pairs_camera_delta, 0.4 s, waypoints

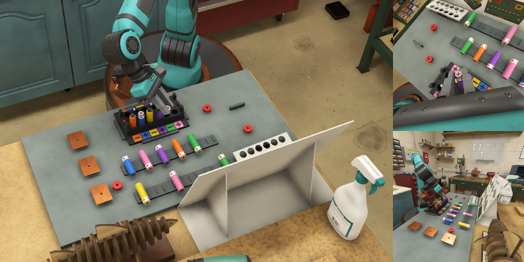R -84 -68 1751, 52 68 51, -34 71 -61, 18. Base. Camera 1411, 5 -64 -77

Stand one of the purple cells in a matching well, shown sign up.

position x=-7 y=-1 z=+3 rotation rx=+5.6 ry=-12.1 rz=+10.4 grip=-2 | base forward=+0 left=+1 turn_left=+0.0
